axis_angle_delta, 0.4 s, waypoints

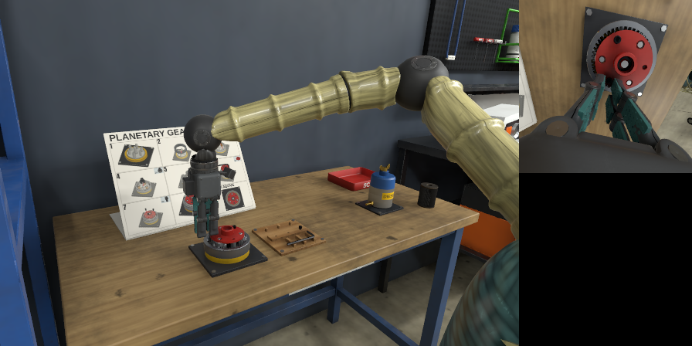R 766 21 80, 0 -1 -100, -98 19 0, 14. Base. Camera 66 376 473, 77 -56 -31, -58 -81 3

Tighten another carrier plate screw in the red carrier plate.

position: -0.1 0.0 -0.1; rotation: 0.09 0.06 0.99 2.5; gripper: 0.0
base: 0.0 0.0 0.0
